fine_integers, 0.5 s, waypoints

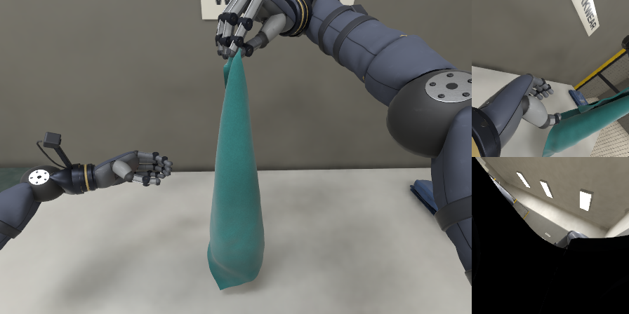R 503 2 1391, -51 57 -65, -43 48 76, 0, tips 19 43 125, 21 55 127, 4 47 126, -12 47 121, -28 49 109. L 556 175 1126, -17 -96 -21, -99 17 0, 47, tips 15 -16 124, 21 -78 126, 4 -78 125, -13 -79 122, -28 -80 109. Base. Head 0 33. Camera 139 0 1439, 84 0 -54, 0 -100 0
50254,168,139064,9291,-24320,-11253,0,1878,4259,12456,2071,5473,12682,431,4728,12580,-1237,4676,12140,-2754,4919,10905,55567,17519,112566,12194,-14522,9920,4654,1528,-1607,12419,2088,-7766,12562,385,-7757,12529,-1289,-7867,12184,-2751,-7997,10901,0,0,0,-2,5758

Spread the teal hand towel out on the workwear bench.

50250,184,139094,9294,-24317,-11253,0,2035,8047,10181,1837,2897,11519,515,3578,11894,-1232,4695,12109,-2771,4995,10903,55859,17038,112747,12047,-14603,9802,4031,1528,-2107,12419,2088,-7166,12562,385,-7257,12529,-1289,-7367,12184,-2751,-7397,10901,1,0,-1,-2,5760
